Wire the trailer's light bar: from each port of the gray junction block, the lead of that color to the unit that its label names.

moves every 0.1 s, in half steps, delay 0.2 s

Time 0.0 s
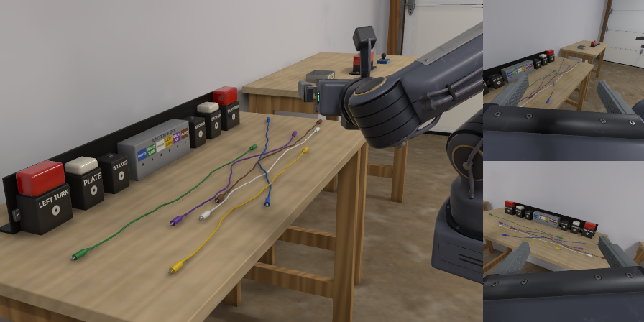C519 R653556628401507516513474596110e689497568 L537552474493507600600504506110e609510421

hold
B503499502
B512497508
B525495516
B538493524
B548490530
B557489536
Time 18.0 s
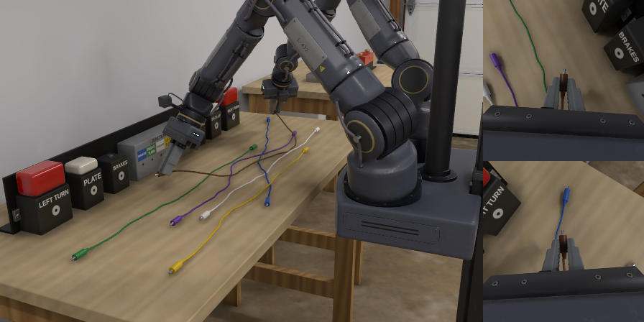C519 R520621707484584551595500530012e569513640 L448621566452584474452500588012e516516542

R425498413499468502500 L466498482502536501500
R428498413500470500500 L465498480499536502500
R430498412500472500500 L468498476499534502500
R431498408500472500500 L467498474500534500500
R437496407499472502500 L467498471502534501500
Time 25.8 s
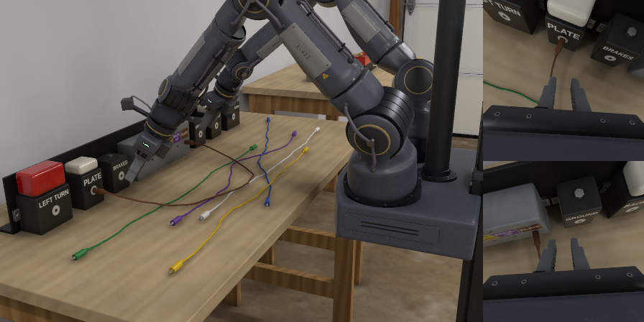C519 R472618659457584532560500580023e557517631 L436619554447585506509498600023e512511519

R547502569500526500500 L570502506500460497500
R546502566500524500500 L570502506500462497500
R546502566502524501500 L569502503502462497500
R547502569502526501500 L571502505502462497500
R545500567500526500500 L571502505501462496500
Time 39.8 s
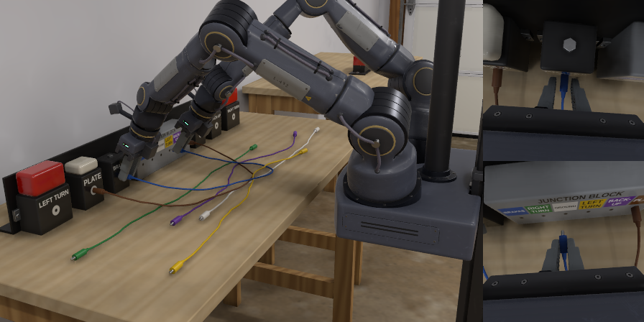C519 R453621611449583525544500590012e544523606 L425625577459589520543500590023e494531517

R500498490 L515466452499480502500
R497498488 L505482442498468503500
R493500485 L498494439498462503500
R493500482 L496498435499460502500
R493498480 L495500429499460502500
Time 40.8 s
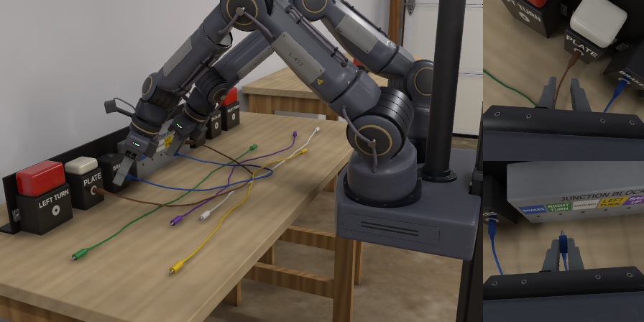C519 R449621602450583525544500590012e541526602 L425620546451587493489501599023e504518516

R489502475 L495502429498460503500
R488504479 L497502429498460503500e497504510
R489508485 L498500432498462503500e497504510
R489510487 L498500432498462503500
R491510491 L498500432498462503500
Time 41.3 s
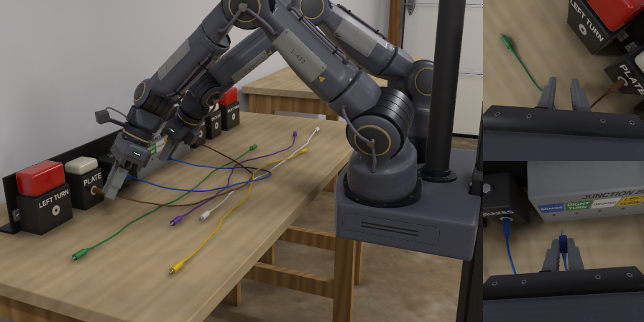C519 R445623596449583525544500590012e538530599 L424621526455585473452502588023e504518518

R492514494 L497502429499460504500
R493512500 L500502433499460504500
R496512502 L499502430498460503500
R499508502 L499500437499464502500
R499504502 L500498443499468502500
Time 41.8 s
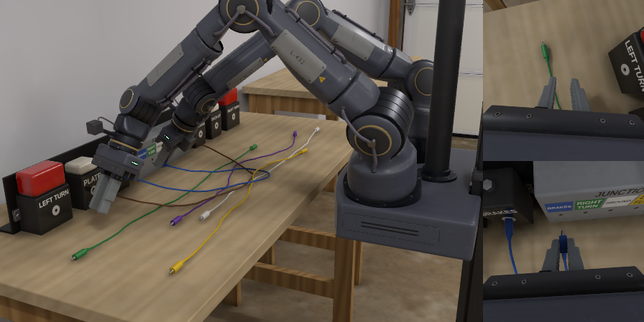C519 R443626595449583525544500590012e536533597 L423622510464584459426501567023e502521517

R499502502 L502500460499476502500
R502502501 L503500475499486502500
L503498490499494502500
hold
hold
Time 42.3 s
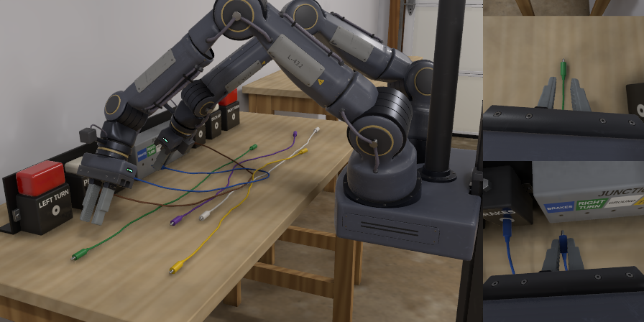C519 R442627595449583525544500590012e535535597 L422622500471583453415501553023e499524516

R498498503
R491498506
R483498510
R478498513
R478496513
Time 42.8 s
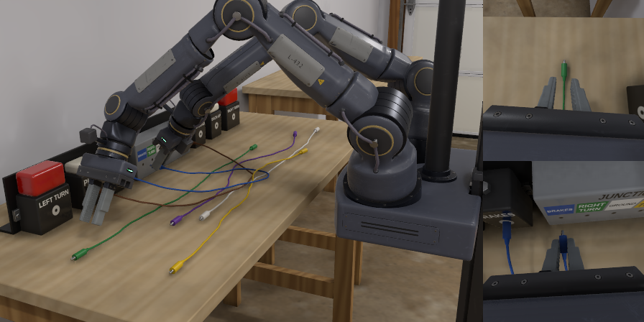C519 R440627596450583525544500590012e534536598 L422622500471583453415501553023e499524516

R482498511500498500500
R487498508
R492498507500500500500
R495498504
hold
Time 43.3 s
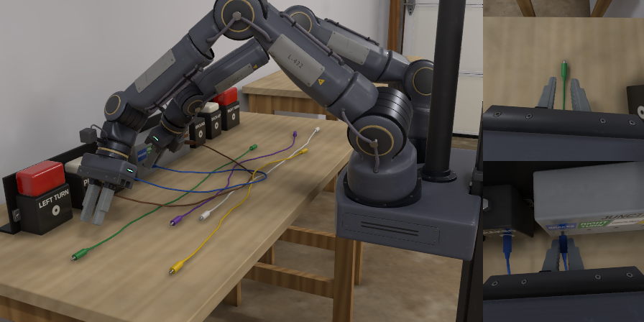C519 R436627598450583524543500590012e532540601 L422622500471583453415501553023e499524516

R498498503
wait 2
R494498505
R490498507
R487498508
R486498509
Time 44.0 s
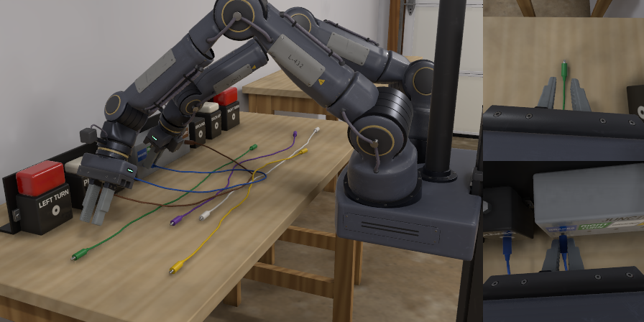C519 R435627598450583524544499590012e532541601 L422622500471583453415501553023e499524516

R487496508
R486496509
hold
R487496508
R494498505
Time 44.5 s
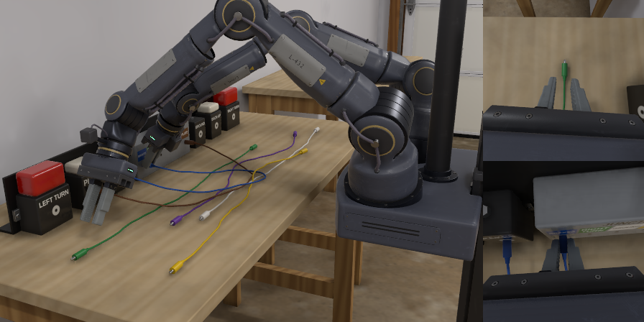C519 R434627599451584524544499590012e531543602 L422622500471583453415501553023e499524516

R502498501
R506498499
hold
R506498499
L503496500
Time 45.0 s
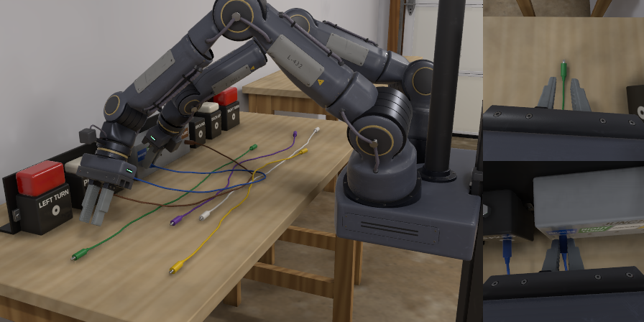C519 R434627599450583525543500590012e532541601 L422622500471583453415501553023e499524516

hold
hold
hold
R504498501
R502500501500500500511
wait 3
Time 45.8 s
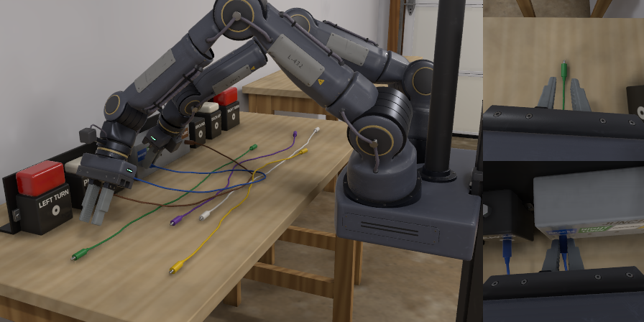C519 R434627599449583525543500590012e532542601 L422622500471583453415501553023e499524516

hold
hold
R502496501
hold
hold
hold
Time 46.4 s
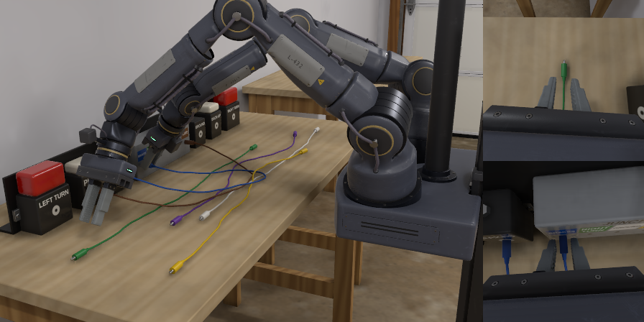C519 R434627599450583525543500590023e532542601 L422622500471583453415501553023e499524516

R508486499
R518474496e512476494
R533460499500504500500e522458494
R544456507500508500500e527450497
R549466521498520499500e524458495
R549482531498532499500
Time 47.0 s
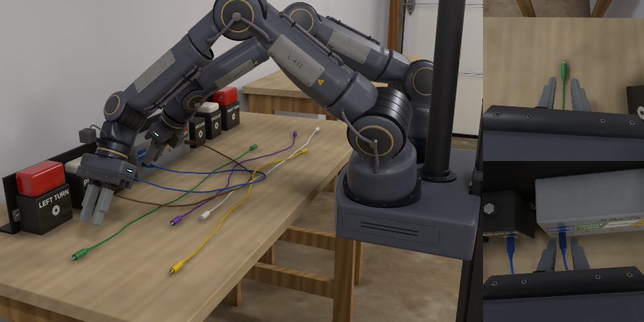C519 R438622599450583526545500589023e536533600 L422622500471583453415501553023e499524516

R549494541498538499500
R550500547498538499500
R554500552500540500500
R557502551500540500500
R556500548498540499500
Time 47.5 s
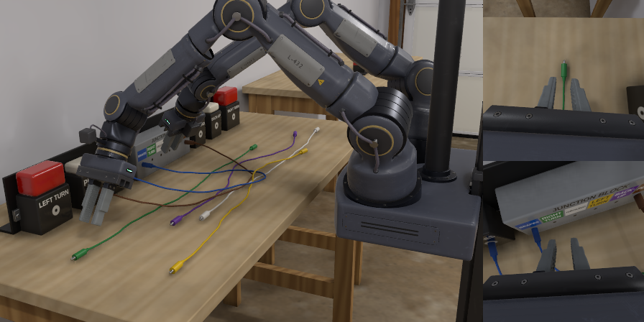C519 R451619608460584537569501573023e540527598 L422622500471583453415501553023e499524516

R555502550498540499500
R555502547498540499500
R555502547500540500500
R555502547500538500500
R555502547498538499500e503496502
